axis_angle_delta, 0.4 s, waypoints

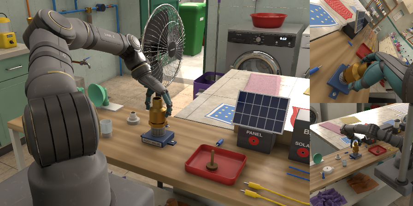R 515 95 108, -1 1 -100, -12 -99 -1, 66, tips 13 1 104, 18 79 106, 3 79 106. Base. Camera -226 -348 494, 79 48 -39, 51 -86 -2

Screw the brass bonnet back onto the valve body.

position: -0.1 0.0 0.0; rotation: 0.00 0.00 1.00 57.8; gripper: 6.2; thumb: 0.0 0.1 0.0; index: -0.1 -0.3 0.0; middle: 0.0 -0.2 0.0
base: 0.0 -0.1 0.0
